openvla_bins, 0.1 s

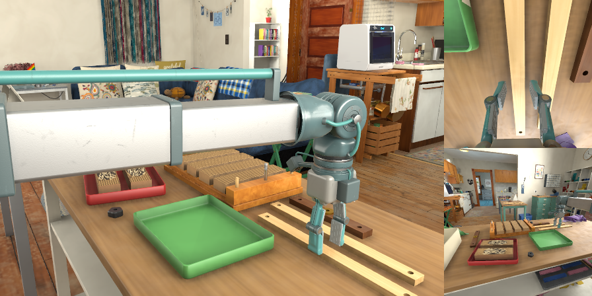R 187 165 698, 0 96 27, 83 -15 53, 43. Camera 1179, 0 -96 -27

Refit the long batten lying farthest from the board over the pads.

128 130 129 128 128 128 114
